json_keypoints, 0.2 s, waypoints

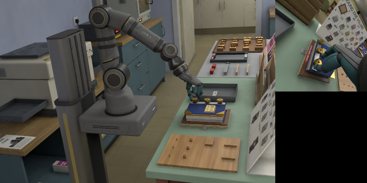R 396 -4 73, -1 0 -100, 94 -33 -1, 10, tips 13 24 105, 12 55 106, 6 38 53. Base. Camera 635 -1274 588, -34 88 -34, 94 32 -10
{"arm": {"points": [398.1, -4.3, 192.7, 382.4, 0.5, 72.9, 410.4, -9.2, 72.5], "thumb": [13.1, 23.9, 104.8], "index": [12.4, 54.8, 105.8], "middle": [5.5, 37.6, 52.7]}, "base": [0.0, 0.0, 0.000]}

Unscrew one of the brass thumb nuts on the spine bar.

{"arm": {"points": [397.1, -5.4, 194.0, 387.0, -6.3, 74.0, 406.9, -4.2, 74.0], "thumb": [13.9, 38.2, 100.8], "index": [15.2, 39.6, 100.8], "middle": [5.5, 37.2, 53.2]}, "base": [0.0, 0.1, 0.000]}
